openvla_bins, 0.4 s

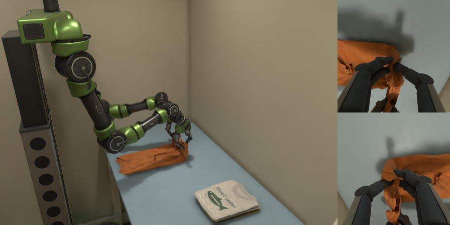R 78 181 1610, 3 92 40, -93 17 -31, 0, tips 0 -6 141, 12 7 143, -12 7 143. L 34 128 1730, 3 92 40, 93 -17 31, 0, tips 0 7 141, 12 -9 144, -12 -9 144. Base. Camera 1693, -3 -92 -39

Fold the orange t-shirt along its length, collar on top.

107 110 112 132 132 119 0 128 128 128 128 128 128 128 128 128 104 110 111 132 132 117 0 128 128 128 128 128 128 128 128 128 128 128 128
